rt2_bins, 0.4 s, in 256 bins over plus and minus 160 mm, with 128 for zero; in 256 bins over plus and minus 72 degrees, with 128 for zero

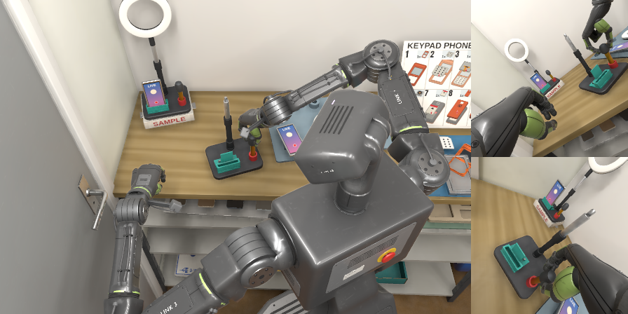R 487 -13 113, -1 -3 -100, 97 22 -2, 21, tips 16 27 124, 24 62 125, 7 64 125, -10 42 56, -22 42 51. L 458 302 125, 37 -21 -90, -79 45 -43, 4, tips 15 -37 124, 24 -56 125, 6 -56 125, -10 -40 66, -22 -39 60. Base. Camera -313 385 1148, 57 -24 -78, -45 -89 -5

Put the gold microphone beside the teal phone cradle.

0 128 128 118 128 128 128 238 128 128 128 128 128 128 128 128 128 128 128 128 128 128 128 128 128 128 128 128 128 243 128 128 128 128 128 128 128 128 128 128 128 128 128 128 128 128 128 128
